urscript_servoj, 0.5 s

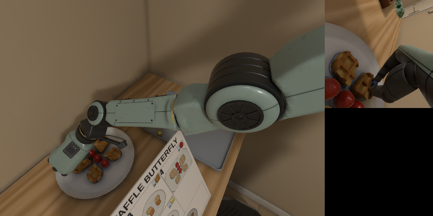R joints -39 41 25 50 -40 -118, 578 526 43, 45 21 -87, -42 91 0, 2, tips 20 40 149, 21 70 150, 8 53 83, -13 50 73. Torso joints 839. Base. Camera 217 390 593, 57 -36 -74, -52 -85 2
servoj([-0.6795, 0.7183, 0.4353, 0.8699, -0.6946, -2.0641])
rq_move(250)
set_thumb([0.020, 0.040, 0.149])
set_index([0.021, 0.070, 0.150])
set_middle([0.008, 0.053, 0.083])
set_ring([-0.013, 0.050, 0.073])
set_torso([0.839])
set_base([0.000, 0.000, 0.0000])

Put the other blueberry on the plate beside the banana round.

servoj([-0.6795, 0.7179, 0.4385, 0.8669, -0.6965, -2.0603])
rq_move(242)
set_thumb([0.020, 0.037, 0.149])
set_index([0.021, 0.073, 0.151])
set_middle([0.008, 0.052, 0.083])
set_ring([-0.013, 0.050, 0.074])
set_base([0.000, 0.000, 0.0001])
